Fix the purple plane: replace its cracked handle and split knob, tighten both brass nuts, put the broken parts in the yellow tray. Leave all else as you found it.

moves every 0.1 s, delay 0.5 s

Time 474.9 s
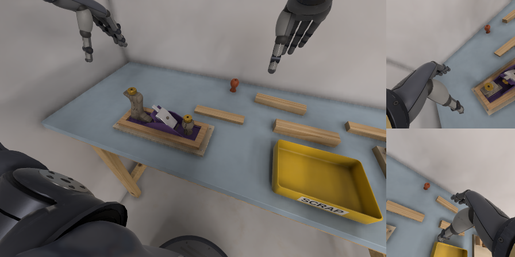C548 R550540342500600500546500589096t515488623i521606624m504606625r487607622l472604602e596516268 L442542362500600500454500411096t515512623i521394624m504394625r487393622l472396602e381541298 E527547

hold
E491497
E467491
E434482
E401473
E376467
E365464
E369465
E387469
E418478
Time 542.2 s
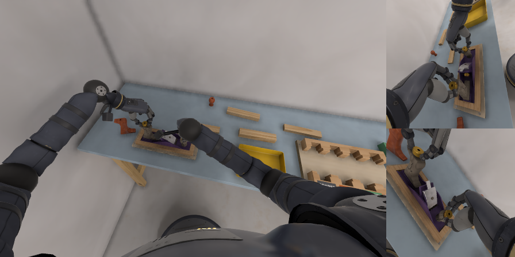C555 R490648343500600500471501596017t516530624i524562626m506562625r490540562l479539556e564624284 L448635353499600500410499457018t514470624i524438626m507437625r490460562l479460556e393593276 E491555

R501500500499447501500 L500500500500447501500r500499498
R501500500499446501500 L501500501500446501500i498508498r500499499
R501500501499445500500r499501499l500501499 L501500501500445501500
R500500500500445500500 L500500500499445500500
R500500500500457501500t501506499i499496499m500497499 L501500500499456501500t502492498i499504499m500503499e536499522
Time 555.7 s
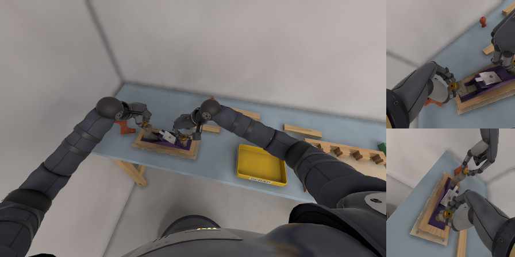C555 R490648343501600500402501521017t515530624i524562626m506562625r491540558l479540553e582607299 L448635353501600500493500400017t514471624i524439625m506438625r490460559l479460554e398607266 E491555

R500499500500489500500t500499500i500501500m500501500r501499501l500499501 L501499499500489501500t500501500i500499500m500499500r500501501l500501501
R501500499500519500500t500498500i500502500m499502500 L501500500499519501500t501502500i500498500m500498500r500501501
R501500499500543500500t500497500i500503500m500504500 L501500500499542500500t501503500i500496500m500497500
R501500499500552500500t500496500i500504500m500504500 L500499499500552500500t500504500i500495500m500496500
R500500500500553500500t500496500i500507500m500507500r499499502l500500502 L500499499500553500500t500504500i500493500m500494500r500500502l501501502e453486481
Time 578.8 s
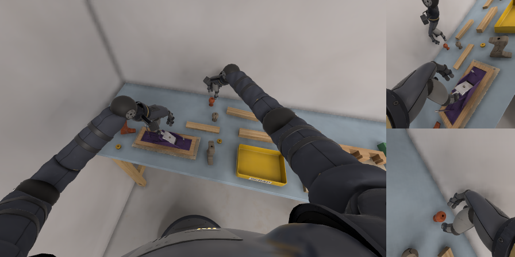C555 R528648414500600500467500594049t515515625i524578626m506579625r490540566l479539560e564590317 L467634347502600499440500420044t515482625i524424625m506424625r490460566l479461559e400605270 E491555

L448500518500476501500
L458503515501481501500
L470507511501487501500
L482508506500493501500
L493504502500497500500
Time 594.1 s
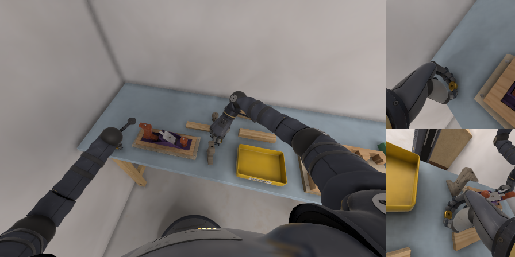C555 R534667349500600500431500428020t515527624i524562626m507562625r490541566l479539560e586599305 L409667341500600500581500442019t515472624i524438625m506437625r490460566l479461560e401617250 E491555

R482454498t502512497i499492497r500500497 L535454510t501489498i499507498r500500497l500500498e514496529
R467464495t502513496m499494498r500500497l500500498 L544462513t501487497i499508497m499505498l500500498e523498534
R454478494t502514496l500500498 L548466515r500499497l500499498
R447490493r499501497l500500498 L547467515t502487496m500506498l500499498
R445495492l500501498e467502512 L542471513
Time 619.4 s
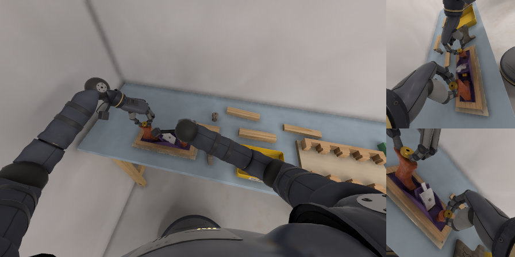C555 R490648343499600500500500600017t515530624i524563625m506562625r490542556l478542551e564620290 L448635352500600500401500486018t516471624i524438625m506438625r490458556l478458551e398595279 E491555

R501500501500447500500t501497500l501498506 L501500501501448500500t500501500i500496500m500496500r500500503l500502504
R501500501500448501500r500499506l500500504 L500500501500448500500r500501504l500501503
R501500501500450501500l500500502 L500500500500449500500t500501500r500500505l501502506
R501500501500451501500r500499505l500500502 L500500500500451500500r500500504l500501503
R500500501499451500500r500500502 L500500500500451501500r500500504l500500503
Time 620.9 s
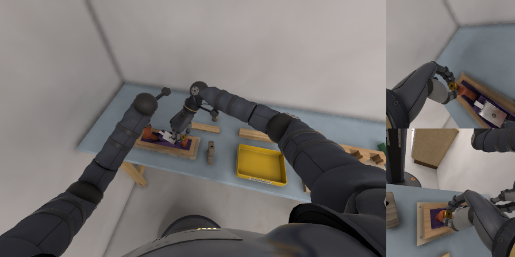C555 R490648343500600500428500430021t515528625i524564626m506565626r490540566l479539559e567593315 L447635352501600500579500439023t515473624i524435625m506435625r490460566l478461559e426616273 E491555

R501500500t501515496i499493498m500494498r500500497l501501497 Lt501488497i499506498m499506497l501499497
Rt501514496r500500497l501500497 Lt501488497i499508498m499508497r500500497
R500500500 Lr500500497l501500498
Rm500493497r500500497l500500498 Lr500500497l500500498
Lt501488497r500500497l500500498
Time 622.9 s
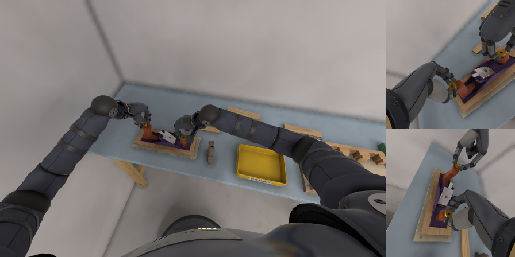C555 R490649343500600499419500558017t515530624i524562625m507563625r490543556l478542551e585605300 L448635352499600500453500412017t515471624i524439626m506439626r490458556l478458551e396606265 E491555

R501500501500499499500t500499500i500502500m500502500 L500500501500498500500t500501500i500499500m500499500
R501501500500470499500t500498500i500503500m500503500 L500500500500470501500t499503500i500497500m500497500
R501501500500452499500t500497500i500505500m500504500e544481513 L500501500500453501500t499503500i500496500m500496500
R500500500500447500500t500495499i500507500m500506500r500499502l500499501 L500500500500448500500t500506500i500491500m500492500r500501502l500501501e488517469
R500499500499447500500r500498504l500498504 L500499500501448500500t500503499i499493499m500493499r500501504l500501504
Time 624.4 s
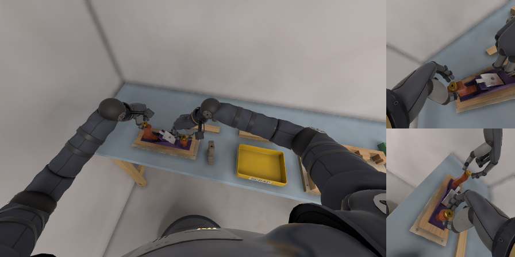C555 R490649343501600500401501514032t515523625i524571625m507570625r490541564l478540557e585597307 L447635353501600500500500400033t515477624i523429625m507429626r490460564l478460557e401610266 E491555

R500500500500493500500t500505500i500495500m500495500 L501500499499493501500t500500499i500507500m500506500
Rt500501499i500499500m499500500 Li500506500m500505500
Rt500506498i499498499m499499499 Lt500497499i500502499m500502499
R501501500500511500500t501512496i499496498m499497498r500500497l500500498 L501501499499511500500t501491498i499504498m499504497r500500499l500500499
R501501500500532500500t501515496i499494498m500494498 L501501499499532500500t501486497i499505498m499506497r500500497l501500497
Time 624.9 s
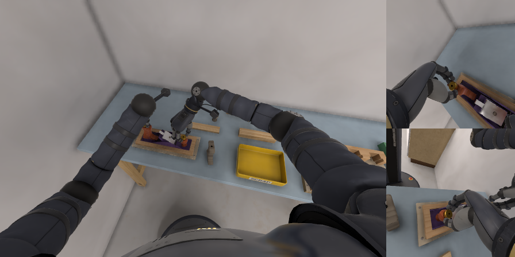C555 R490648343500600500426500432022t515528625i523566625m507566625r490540566l479539559e568592316 L447635353501600501577500437023t515473625i523433626m507435626r490460566l479461560e423615274 E491555

R501500499500547500500t501509498i499495499m500497499r500500497l501500497e541507485 L501500499500547500500t501485497i499506498m500507497e456495481
R500500499500552500500t502509498i499494499m500496499r500500497 L500500499500552500500t501488497m500506498r500500497
R499500499500551500500t502511497i499493498m500495498r500500497l501501498e529519476 L500500500500552500500t500487497i499507498m500507497r500500497l501500497
R499500500500549500500t503512497r500500497l500500498e518526473 L500500500500550499500t500488497
R500500500500549500500t503513496r500500497l500500498 L500500500500549499500r500500497
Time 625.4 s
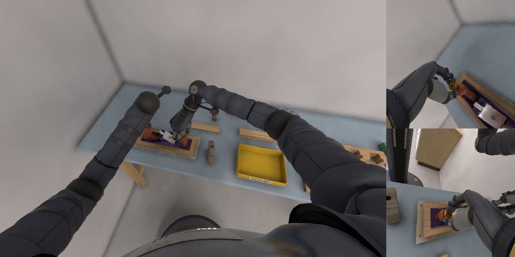C555 R490648343500600500427500432019t515530624i524564625m506564625r490540565l479539559e568592316 L448635352500600500578500437019t515472624i524438626m506438626r490460566l479461559e424615274 E491555

R500500500501549500500l500500498 L500500500500549499500r500499497l500500498
R499500500501549500500r500501497l500501498 L500500500500549499500
R499500500500550500500 L500500500500550499500
R499500501500552500500 L499500500500551499500t499487496r500499498l500499499
R499500501501553500500r499501499l500501499 L499500500500552499500
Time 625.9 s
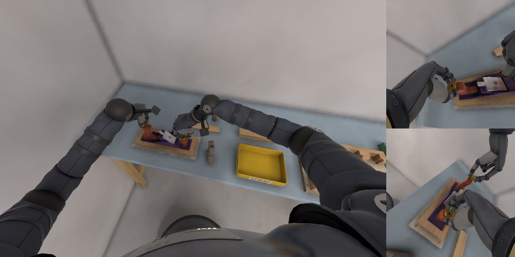C555 R490648343501600499401501516017t514531624i524564625m506563625r490540561l479540555e584600306 L448635353499600499498499400017t516470624i524438625m506438625r490460561l479461555e402610266 E491555

R499500501501554499500t502512497 L500500500500553499500t499489497i499506498m500506498
R500500501500540499500t501505499i499497500m500498500r500500499 L500500501500540499500t500495499i499503499m500503499
R500499501500519499500t500499500i500501500m500501500r501499500l500499501 L500500501500519499500t501500500i500499500m500500499r500501501l500501501
R500500501500490499500t501499500i500502500m500502500 L501500500500490500500t500502500i500498500m500498500
R500500501500463499500t501498500i500504500m500504500e535486511 L501500500500463501500t500503500i500497500m500497500
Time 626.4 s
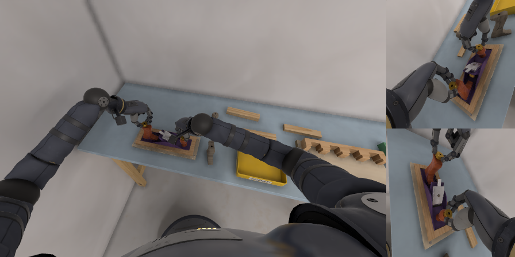C555 R490649343500600499453501588017t515531624i524564625m506563625r490541557l479540552e577613295 L447635352499600500419499441017t516470624i524438625m506438625r490459558l479461553e393599271 E491555

R501500500500449499500t501498500i500505500m500505500 L500500499500449501500t500504500i500496500m500496500e483516467
R501500499499446500500t500496499i500505500m500505500r499500503l501500502 L501500499501447500500t500505500i500493500m500494500r500500502l501500502e495523469
R500500499499447500500t500496499r499499504l500500503 L501500500501448500500t499503500i500495500r500500504l501500503e505526476
R501500500500449501500t500497500l500499503 L500499501500449500500r500501504l501501503
R501500501499450501500r500500505l500500502 L500499501500451500500r500500502l500500502
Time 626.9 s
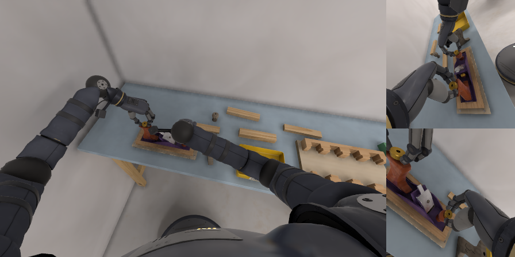C555 R490648343499600500499500600021t514528625i524564625m506564625r491541557l478540552e565619291 L448635352500600500401500485020t516472624i524437626m506436625r490460558l478461553e398595279 E491555

R500500501499452501500l500500502 L500500501501452500500r500500502l500500502
R500499501499453501500 L500501500500453500500r500500502l500500502
R500499500500453500500r500500502l500500502 L500500500500453500500
R499499500500452500500t500502500i500499500m500499501r500500502l501499503 L501500500500452501500t500498500i500503500m500502500r499500503l500500502
R499500500499450500500t500506500i500495500m500496501 L501501500499450501500t500495500i500506500m500505500
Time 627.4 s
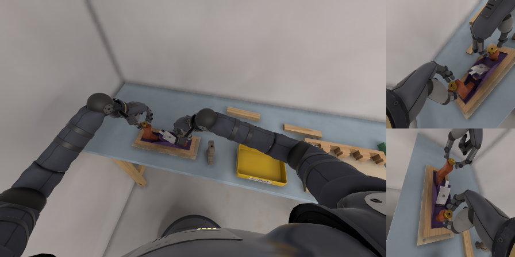C555 R490648343501600500418500558032t515523624i524570625m506570625r490540561l478540555e584606300 L447635352499600499454499411032t515477624i524430626m506430625r491460562l479461556e396606265 E491555

R500499500499448501500 L501501500499448501500t500495500i500506500m500505500
R500499500499461501500t500505500i500495500m500494500 L501500499499462501500t500495500i500506500m500505500
R499499500500483500500t500505500i500495500m500494500 L501500499499483501500t500501500i500506500m500505500
Ri500495500m500497500 Lt500501500i500506500m500505500
Rt500501499i500499500m500498499 Li500502500m500506500
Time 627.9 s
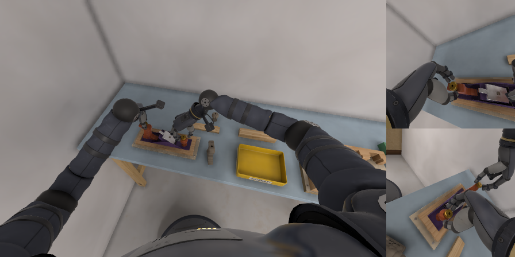C555 R490648343501600501404501474032t515523625i524570625m506570625r490540565l478540558e579595311 L447635353501600501540500408031t515477624i524430626m506430625r490460565l479462558e412615268 E491555

R501500500500500500500t501507498i499498499m500497498r500500499l500500499 Lt500497499i499503499m500501499
Rt501512496i499496498m500494497r500500497l500500497 Lt501492498i499505498m500503498r500499498l500499499
R500500500500507500500t501513496i499494498l501500497 L501500499499507500500t501487497i498507497m500505497r500500497l501500497
R500500499500527500500m500493497r500500497e525503493 L501500499500527500500t501490498m500505498l501499497
R501500499500545500500t501512497r500500497l501501497 L501500499500545500500t500492498i499506498m500504498r500500497
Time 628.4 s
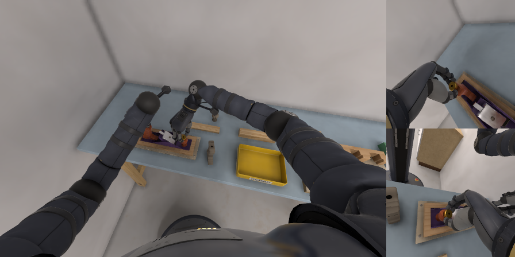C555 R490648343500600500431500428020t515529625i524564626m506564626r490540566l479539560e566592316 L447635353500600500581500442021t515474625i524438626m506437626r490460566l478461559e427616274 E491555

R501500499500552500500i499494498 L500499499500552500500t501491498r500500497l501499497e453492480
R500500499500552500500r500500497e531520475 L500499499500552499500t500490498i499507498m500505498
R500500499501550500500t502512497r500500497l500500498e520526473 L500499499500550499500t500489497m500506498r500500497l500500498
R500500500501548500500 L500499499500548499500t500488497i498508498r500499497l500500498
R500500500501548500500r500501497l500500498 L500500499500548499500l500500498
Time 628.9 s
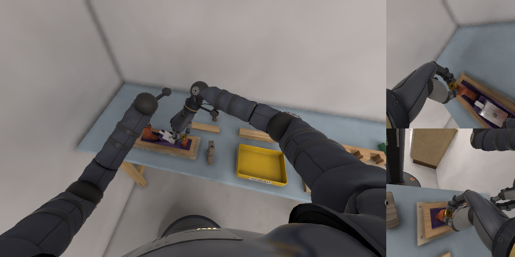C555 R490649343500600500419500441017t515531624i524564625m506563625r490540563l479539557e570593314 L447636352500600500570500429018t515472624i524439625m506438625r490460564l479461557e422616272 E491555

R500500500500549500500 L500500500500549499500t500489497r500499497l500499498
R500500500500551501500 L500500500500550499500
R500500500501552500500m500494498r499501499l500501499 L500500500500551499500
R500500501501553499500 L499500500500552500500r500499499l500499499
R500500501500554499500 L499500500500554500500
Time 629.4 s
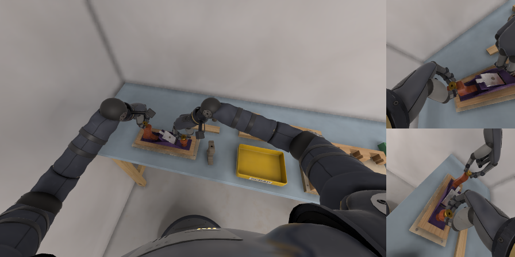C555 R490648343501600500404501530017t515531624i524563625m506563625r491540559l479540553e585602303 L448635352499600499484499401017t515471624i524439626m506438625r490460560l479460554e400610265 E491555

R500500501500543500500t501506498i499497499m500497499 L500499500500544499500t500494499i499504499m500503499
R500500501500523499500t500501500i500501500m500501500r501500500l500499500 L500499500500523499500t500501500i500501500m500501500r500501500l500501501
R500499500500496499500t500499500i500502500m500502500 L500500500500496500500t500502500i500499500m500498500
R500500500500468499500t500498500i500504500m500504500 L500500500500468501500t500503500i500497500m500497500
R501500500500451499500t500498500i500504500m500504500 L500500500500451501500t500503500i500496500m500496500
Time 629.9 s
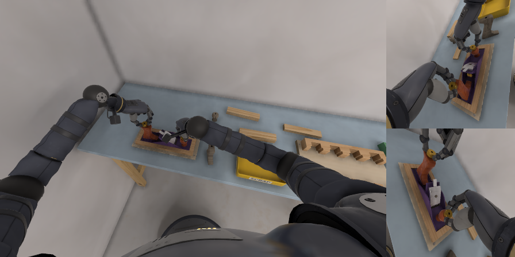C555 R490648343500600500468500595018t515530624i524563625m506563625r490541557l479541552e573616293 L448635353499600500411499454017t515471624i524439626m506438625r490459557l478459552e395599273 E491555

R501500500500447500500t500496499i500505500m500505500r499499502l501500502e545474517 L500500500500447500500t500505500i500491499m500493500r500501502l501500502
R500500500499447501500t500496500m500504500l501499503 L500499500501447499500t500502500r500501504e496516475
R500500500499447500500r499499506l501499506 L500500500501448500500t500501500i500495500l501501505
R501500500500448501500r500500504 L501500500500448500500i500499500m500499500r500499505
R500500500499449501500i500501501r500500503 L501500501500450500500l500500503
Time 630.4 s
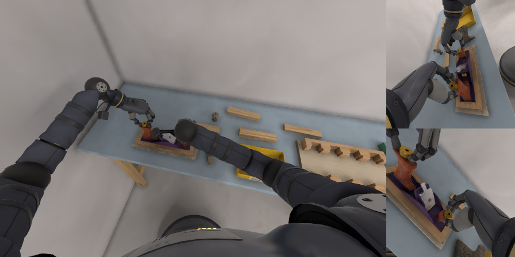C555 R490648343500600500486500599022t515527625i524565625m506565625r491541557l478540551e568619291 L448635352499600500404499472022t515473624i524437626m506436626r490459557l478459552e397597276 E491555

R500500501499451501500r500500502l500500503 L501500500500451500500r500499503l500500502
R500499501499451501500r500500502l500500502 L500500500500451500500r500500502l500500502
R500499500499450501500t500504500i499497500m500498500r500500503 L500501500499450500500t500498500i500503500m500503500r500500503l501501502
R499499500500448501500t500506500i499494500m500495500 L500501500499448501500t500495500i500505500m500506500
R499500500500448500500i500494500 L501500500499447501500i500505500r500500501
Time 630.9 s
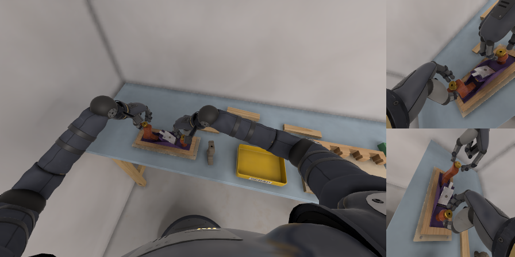C555 R490649343501600500410501544032t515523624i524570625m507570625r490540562l479539557e585604302 L447636352500600500469500405033t515477624i524429626m506429626r490460561l479460556e396606265 E491555

R499499500500463500500t500505500i500494500m500495500 L502500499499463501500t500496500i500505500m500506500
Rt500505500i500494500m500495500 L502500499499485501500t500501500i500505500m500506500
R500500500500497500500t500505500i500498500m500495500 Li500505500m500506500
Rt500504499i500497499m500499499 Li500506500m500501499
R501500500t501509497i499495498m500497498r500500498l500501498 Lt500498500i499501500m500503499
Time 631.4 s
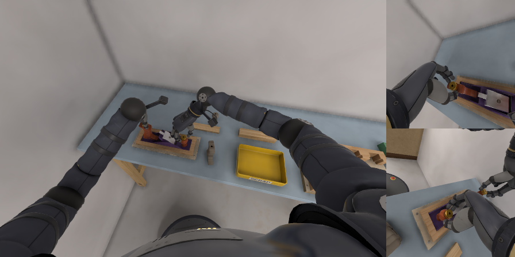C555 R490649343500600500411500454027t515526625i524568626m507568625r490540565l479539559e574595313 L447636353501600500558500418028t515475624i524432625m506432626r490460566l479461559e416615271 E491555

Rr500500497l501500497 Lt501493499i499503499m499505498r500500499l500500499
Rl501500497 Lt501488497i498505497m499507497r500500497l500500497
R500499499500502500500i499494498r500500497l501501497 L501500499500501500500t501487497i499507498m499508497
R500500499500518499500r500500497l501501498 L500500499500518500500i499507498r500500497l501500497
R501500500500539499500t501509497l500500498e536507488 L500500499499540500500t501489497m500508497r500500497l501499497e462497484
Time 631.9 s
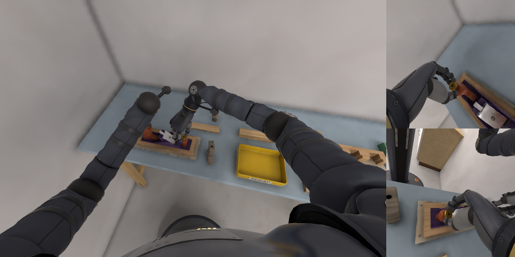C555 R490649343500600500431500428019t515529625i524563626m507563626r490540566l479539559e566593316 L447635353500600500581500442021t515474624i525438626m507437626r490460566l479461560e425616275 E491555

R501500500500551500500t501510497m499496498r500500497l500500498 L500500499499551500500
R500500499500553501500t502511497i499493498m499495498l500500498e537515478 L501500499500552499500i499506498r500500497l500500498
R500499499501551501500r500501497l500501498e525523473 L501500499500551499500t499489497m500507497r500500497l500500498
R500499500501549500500l500501498 L500500499500549499500
R500500500500549500500e505522477 L500500499500549499500
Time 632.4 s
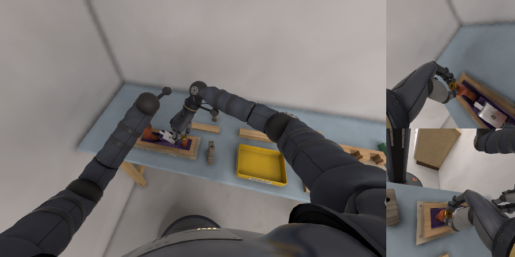C555 R490649343500600500424500435018t515530624i524563625m507563625r490540561l479540555e568594315 L447636352500600500575500433017t515471624i524439625m506439626r490460563l479461557e423616273 E491555

R500500500500550500500t503512497r500501499l500501499 L500500499500550499500t498489497r499499498l500499498
R500500500500551500500 L500500499500552499500
R500500500501552500500 L500500499500552499500
R500500500501553500500i498493498r499501499 L499500500500552499500
R500500501500554499500 L499500500500553500500r500498499l500499500
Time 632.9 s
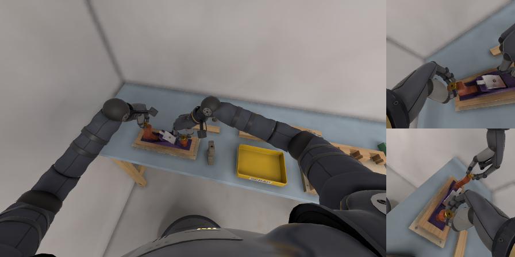C555 R490649343501600500403501523017t514530624i524563625m506563625r490541558l479541552e584602303 L448636352499600499491499400017t516471624i524439625m506439626r491460559l479460553e400609265 E491555

R500500501500548499500t502508498i499495499m500497499 L500500500500548500500t499493498i499504499m500505498r500499500
R500499501500530499500t501502500i500499500m500499500r501500500 L500500500500530499500t499498500i500501500m500501500r500501500l501500500
R501499500500505499500t501500500i500502500m500501500 L500500500500506499500t499501500i500499500m500499500r500501500l500501500
R501500500500476499500t502499500i500503500m500503500e523492509 L500500499499476500500t498502500i500498500m500497500
R500500500500455499500t501498500i500504500m500505500 L500500499499455501500t499503500i500497500m500496500
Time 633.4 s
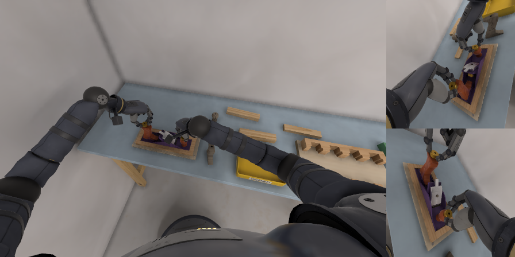C555 R490649343499600500462500592017t514530624i524563625m506563624r490542557l478541551e574617292 L448636352499600500414499449017t515471624i524439625m506439626r490459557l479459551e394599272 E491555

R500500499500448499500t501496499i500506500m500506500r500499501l500500501 L500500499500448500500t500505500i500493500m500492500r500500501l501500501e486515469
R500500499500447500500t501502500i499495500m500497501r499498510l501497508 L501499500501448500500t500494500i499501499m501501499r500501510l501502508e500524472
R500501500499447500500t501501500i499495500m500497501 L501500500501448500500t500494500i499502500m501501500
R501500501499451501500t500500501 L501500501500451500500i500501500m500501500
R501499501500469501500t500499500i500499500m500495500l500500502 L500499501500469500500t500499500i500499500m500501500
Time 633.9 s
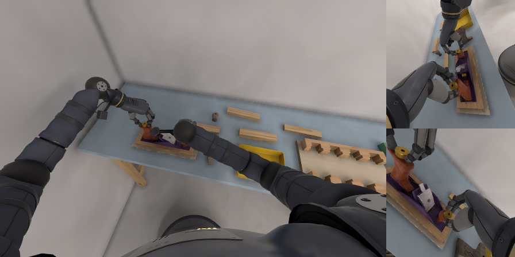C555 R490649343499600500491500600021t514527625i524564625m506564624r491542556l478542551e566620289 L448636352500600500403500477021t515473624i524437626m506437626r490459556l478459551e397596277 E491555

R500500500500488501500t500499500m501495500 L500499501501488500500t501495499i500502499m500503499r500499500
Rm501494500 Lt501489497i499505499m500505498r500500497l500499498
Rt500505499i500496499m500499499 Lt502486496i499506499m500506498l501500497
R501500499t501509498i499494498m500497498r500500498l500501498 Li499505499r500500497l501499497
R501500499499504500500t501514497i499492498m499495497r500500497l501500497 L501499500499504500500i499506498r500500497l501499498
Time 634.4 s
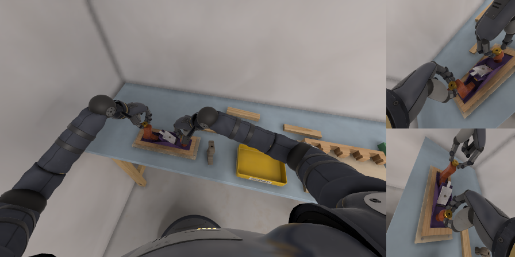C555 R490649343501600500414500551022t515527624i524564626m506564626r490540566l479539559e584606300 L447636352500600500462499408021t515471625i524435626m506434626r490460566l479461559e396606265 E491555

R501500499499521500500t501510498i499494498m500495497l501500497 L501500500499522500500t501488497r500500497l501500498
R500500499500539500500t500506499i499495499m500496498r500500497l501501497 L501500500500540500500t501489497i500505499r500500497l500500498e490486508
R500500499500550500500t502506498r500500497l501500497 L501500499500550500500m500503499r500500497l500500498
R500500500500553500500t504507498i499495498l500500498 L500500499500553500500t498489497l500500498
R500500500500554499500t506509498i499494498m499495498r500500497l500500498 L501500500500554499500t496490497r500499497l500499498
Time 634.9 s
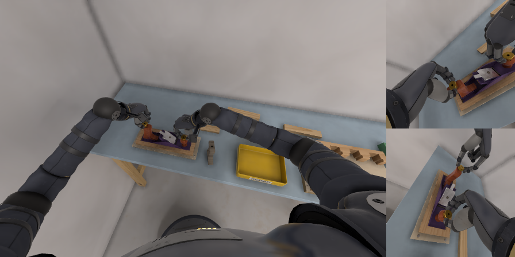C555 R490649343500600501409500542019t515528624i524563626m506562626r490540566l479539559e585605301 L447636352500600500472500404018t515470624i523436625m506437625r490460563l479461557e398608264 E491555

R500500500500552499500t505508499i499495499m500497499 L501499500500552499500t495493498i499504499m500503499r500499498
R499500499501535499500t502503500i499498500m500499500r500501500e465509493 L501499500500535499500t498497500i500501500m500502500r499500500l500500501
R499500500501514499500t500499500i500501500m500502500r500500502l501500501 Lt500501500i500498500m500500499r500501502
R500500500500489499500t500498500i500502500m500502500 L500500501500489501500t499502500i500496500m500499500
R500501500500469500500t500497500i500504500m500504500 L500500500500470501500t499503499i500495500m500497499
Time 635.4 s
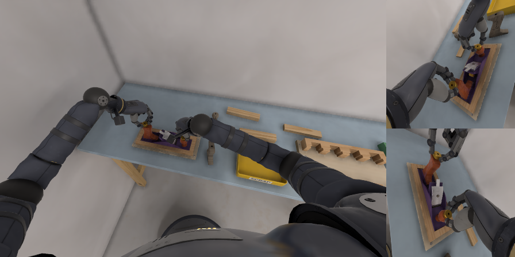C555 R490649343499600499457500590018t512529624i524562626m507561625r490540561l479539554e576615293 L447636353499600500417499445017t520469624i524436625m506437625r490460559l479460553e395600271 E491555

R500501500500460500500t500496500i500505500m500505500 L500500500500460500500t499504500i500495500m500496500
R500500500500458500500t501495500i500507500m500507500r500500502l500500502 L501501499500458500500t497505500i500495500m500495500r500500502l500500502
R500500500500457500500t502498500l500499504e534477517 L500501500500458500500t496504500i500497500e494514478
R500500500500459500500t503505500i500495499m500497500r500500504l500499505 L500500500501460500500t496496500i500503500m500503500r500499506l500501506
R501499501500475501500m500496500 L501500500501475500500
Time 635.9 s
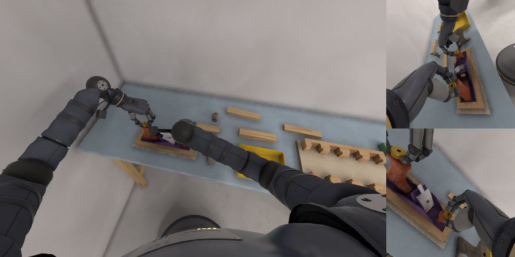C555 R490649343500600500499500600021t511527624i524563626m506562625r490540561l479540554e564620289 L448636352500600500401500485020t521471625i524436625m506436625r490460559l478460554e399596278 E491555

Rt502506500i500494500m500496500 L501500500500492500500i500505500
R500500499t501504500i500496500m500496500 Lt499495500i500505500m500504500
Rt501501500i499501500m500496500 Lt500501500i500505500m500504501
Rt501499500m500496500 L500500500t500501500i500505500
Rm500495500 Lt500497499i500501500m500500499
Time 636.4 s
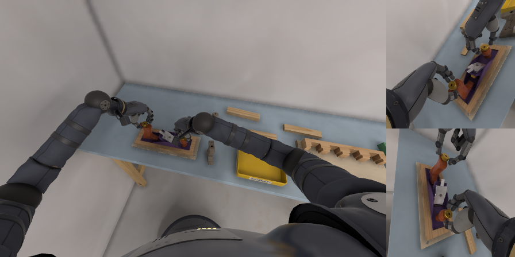C555 R490649343501600500431500572030t513524624i524569626m506569625r490540564l479539558e581610297 L447636353499600500438500421029t516475624i524430625m506431625r490460562l478460556e394603267 E491555

R500500500t501504499i500496499m500499499 Lt500490498i499501499m500501498r500500499l501500498
Rt501508498i500494499m500498498r500501498l500500498 Lt501486497i499503499m500503498r500500497
Rt500505499i500496500m500500499r500500497 Ll501499497
Rt500505499m500498499l501500497 L500500499t501489497i499505499r500500497l501500497
Rt501506499i499496499r500500497l501500497 Lt500490497m500505498r500500497
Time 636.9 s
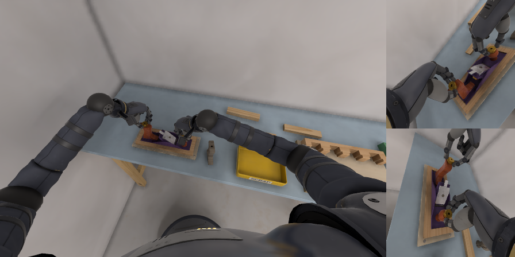C555 R490649343500600500426500567021t515528624i524565625m506563625r490540566l479539560e583609297 L448636353500600500444500417020t515472625i524437626m506436626r490459566l478461560e394603266 E491555

Rt501507499m500497499r500500497 Ll500500498
Rr500500497l500500498 Lr499500497l500500498
Rr500500497l500501498
Rt502512497i499493498m500495498r500501498 Lt501484495i499508497m500508497r500500497l500499498
Rt502519494i499490497m499492497 Lt503475491i498513495m499512495r500499498
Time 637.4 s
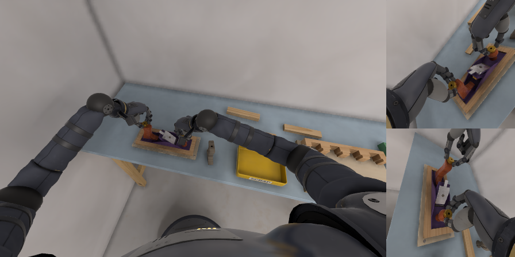C555 R490649343500600500426500567019t515529624i524564626m506562625r490540563l479539558e583609297 L447636352499600500444500417018t515469624i524436626m506436625r491459563l479461557e394603266 E491555

R500500500500508500500t503522492i498488496m499491496r499501498l500501498 L500500500500508500500t503473489i498514494m499513494r500499498l500499498
R500500500500523500500t503523492i498487496m499490496 L500500500500523500500t503472489i498515495
R499500500500534500500 L500500499500535500500m500512495r500499498l500499499
R499500500500540500500t506525491i498485495m500490496r500501499l500501499 L500500500500540500500t501473489i498513496l500499499
R500499500500542500500t509527489i497486495m500489495 L501500500499542500500t498474489i498514495r500499499
R500499501500543499500r500501499l500501499e460514491 L501500499499543500500t494474490i498515495r499499499
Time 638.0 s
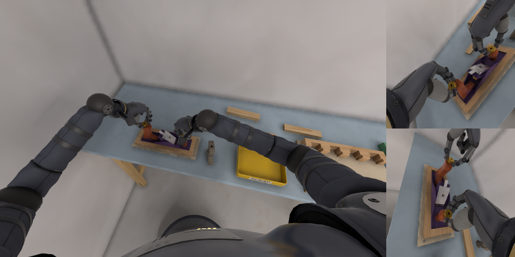C555 R490649343500600500426500567017t515530624i524563625m506561625r491541559l479540554e583609297 L447636352500600500444500417017t515469624i524437625m506436625r490459558l479460553e394603266 E491555

R500499501500535499500t512527489r500501499 L501500498500535500500t490475490m501509496
R500499500501519499500 L500500499501518500500
Rt514527489r500501499 Lt488477490i498511496m500512495r500499500
L500499501500501500500
Rt515527490i497486495m499488495 Lt487477490i498509497
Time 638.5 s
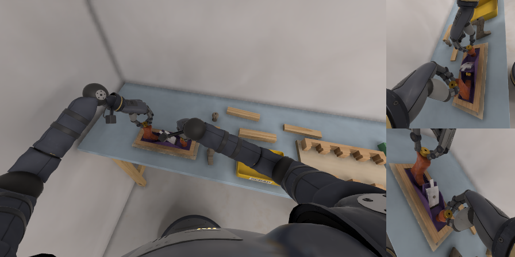C555 R490649343499600500476500597015t509531624i525561625m506560624r490542557l478541552e571618290 L447636353500600500407500463014t524467624i523437625m505440624r490458556l478459551e395598274 E491555

hold
R499500501499508500500 Lt486477490m501513494
R499500501499525501500t514527489i497484493m500492496
R498500500500530500500
R496500499500518500500t515525490i496481493m500495498 Lt490478490i500501500m500516493
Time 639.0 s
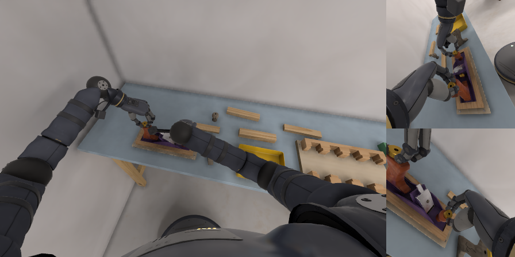C555 R490649343500600500508500600014t509532623i524562625m506560624r490543556l478542551e562621289 L448636352500600500400500494011t523465624i524441624m505438625r490457556l478459551e399595280 E491555

hold
R496500501
Rt516523490i496479492
Rt510513496i498488496m500498499 Lt494488495i500500499m500509496
Rt501501500i500499500m500501500 Lt500499500i500499500m500501500
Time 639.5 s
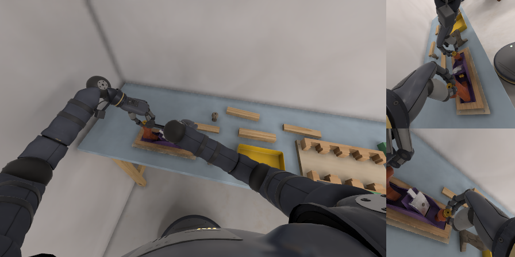C555 R491649343500600500534500594010t511535623i525564625m505556623r490543556l478542551e553622288 L447636352500600500400500494008t518465623i522447623m505436625r490457556l478458551e399595281 E491555

Rt500499500i500501500m500502500 Lt500501500m500499500
Rt501497500i500503500m500503500 Lt500502500i500497501m500498500
Rt502496500i500504500m500504500 L499501502t499503500i500496501m500496500
Rt503493500i500506499m500508501r500499502l500499501 Lt498507500i500491501m500494500r500501502l500501501
Rt505493501i499503500m501510502r500498504l500499504 Lt496508500i501489501m500496500r500502503
